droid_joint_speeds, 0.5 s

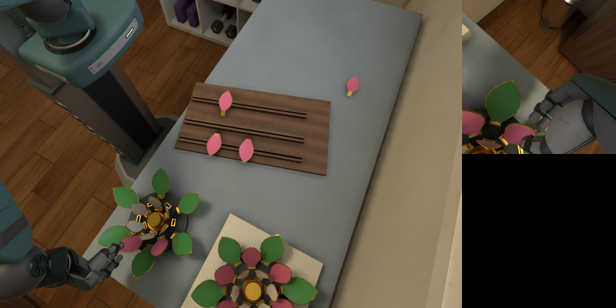R joints 51 52 82 46 41, 436 -409 114, 2 60 -80, -3 -80 -60, 19, tips 15 30 124, 21 64 125, 4 64 125. Torso joints 686. Base. Camera 701 -266 710, -21 32 -92, 89 46 -4

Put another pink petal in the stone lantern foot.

[-0.33, -0.41, 0.56, -0.15, 0.20, 0.71, 0.000, 0.000, 0.000, 0.000, 0.000, 0.000, 0.000, 0.000, 0.000, 0.000, 0.000, 0.000, 0.000]
